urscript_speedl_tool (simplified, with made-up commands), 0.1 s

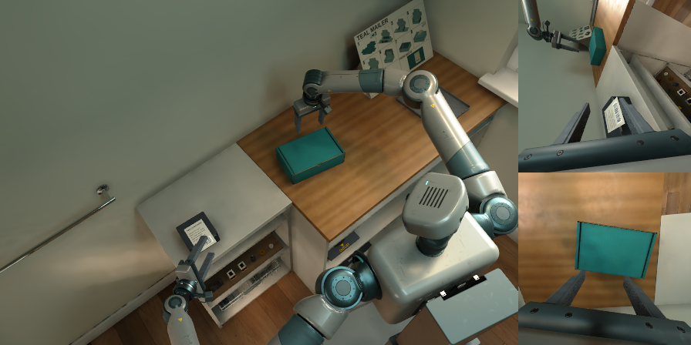R 89 1284 1050, -4 99 10, -91 0 -41, 90. L -296 1324 564, 24 35 91, 17 90 -39, 70. Base. Camera 1455, -7 84 55, 100 9 0

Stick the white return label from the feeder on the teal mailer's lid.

right: speedl(in_tool([-0.003, 0.001, 0.003, 0.00, 0.00, 0.00]), a=5)
right: rq_move(76)
left: speedl(in_tool([-0.035, 0.008, -0.017, 0.01, -0.01, -0.10]), a=5)
left: rq_move(116)
set_base([0.000, 0.000, 0.00])
